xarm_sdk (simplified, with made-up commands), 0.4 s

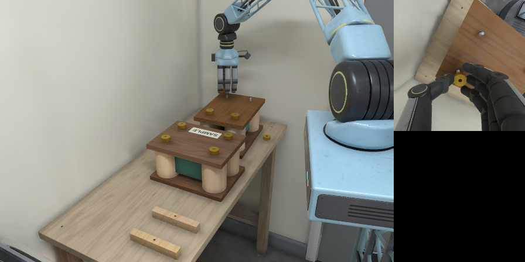R 483 -665 199, -1 3 -100, -25 97 4, 25, tips 0 -23 176, 30 14 177, 0 25 179, -30 15 177. Base. Camera 245 782 754, 23 -86 -47, -97 -24 -3
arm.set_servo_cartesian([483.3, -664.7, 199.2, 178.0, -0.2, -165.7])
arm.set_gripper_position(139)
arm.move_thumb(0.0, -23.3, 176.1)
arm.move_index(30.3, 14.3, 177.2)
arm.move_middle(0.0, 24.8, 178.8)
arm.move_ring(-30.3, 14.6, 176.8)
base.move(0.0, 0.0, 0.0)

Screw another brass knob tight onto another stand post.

arm.set_servo_cartesian([473.8, -672.8, 192.0, 178.0, -0.1, -165.7])
arm.set_gripper_position(53)
arm.move_thumb(0.0, -18.3, 174.1)
arm.move_index(30.3, 15.4, 177.2)
arm.move_middle(0.0, 14.8, 175.7)
arm.move_ring(-30.3, 15.6, 176.8)
